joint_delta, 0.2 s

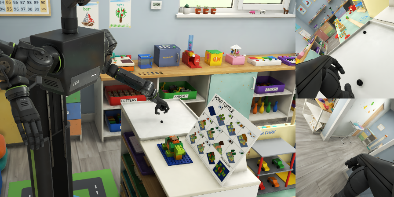R joints 55 139 -60 144 82 -43 47, 276 -441 421, 0 0 -100, 92 -39 0, 81, tips 13 -10 103, 18 89 104, 3 90 105, -11 90 102, -24 88 86. L joints -46 37 28 96 17 -40 56, 222 585 53, 0 0 -100, -57 -82 0, 15, tips 14 -20 91, 14 -59 92, 5 -36 62, -8 -33 56, -18 -33 50. Torso joints 837. Base. Camera 926 -1015 910, -41 82 -40, 88 47 5

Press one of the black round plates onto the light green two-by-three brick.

R500499500500500500500500t500500500 L533492476474480505500501t500499500i500500500m500500499r500499500l500500500
